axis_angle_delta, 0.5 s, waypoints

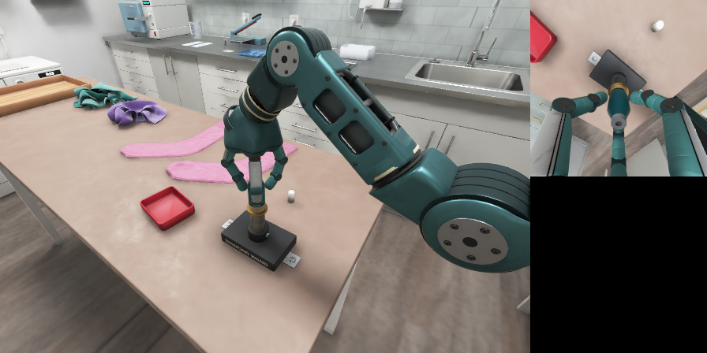R 649 -86 156, -1 0 -100, -100 -7 1, 40, tips 0 -28 153, 25 14 152, -25 14 153. Base. Camera 442 226 460, 41 -69 -60, -86 -50 -2

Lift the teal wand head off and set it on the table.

position: 0.1 0.0 0.0; rotation: -0.06 -0.13 -0.99 2.6; gripper: 4.1; thumb: 0.0 0.0 0.0; index: 0.0 0.0 0.0; middle: 0.0 0.0 -0.1
base: 0.0 0.0 0.0
